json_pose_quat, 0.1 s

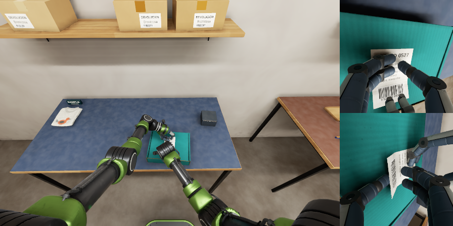R 569 8 93, 74 -7 -67, 67 -3 74, 17, tips 0 -18 145, 12 16 147, -12 16 147. L 646 2 88, 1 -38 -93, -9 -92 37, 3, tips 0 11 146, 12 -10 146, -12 -9 146. Base. Head 0 48. Camera 112 1 953, 67 0 -74, 0 -100 0
{"right": {"position": [0.569, 0.008, 0.093], "rotation": [0.307, 0.664, 0.627, 0.268], "gripper": 0.017, "thumb": [0.000, -0.018, 0.145], "index": [0.012, 0.016, 0.147], "middle": [-0.012, 0.016, 0.147]}, "left": {"position": [0.646, 0.002, 0.088], "rotation": [0.191, 0.981, -0.041, 0.014], "gripper": 0.003, "thumb": [0.000, 0.011, 0.146], "index": [0.012, -0.010, 0.146], "middle": [-0.012, -0.009, 0.146]}, "base": [0.000, 0.000, 0.000], "head": [0.001, 0.837]}

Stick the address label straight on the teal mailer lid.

{"right": {"position": [0.571, 0.007, 0.097], "rotation": [0.307, 0.664, 0.627, 0.267], "gripper": 0.021, "thumb": [0.000, -0.022, 0.145]}, "left": {"position": [0.646, 0.003, 0.085], "rotation": [0.190, 0.981, -0.041, 0.014], "gripper": 0.008, "thumb": [0.000, 0.011, 0.145], "index": [0.012, -0.013, 0.148], "middle": [-0.012, -0.015, 0.149]}}
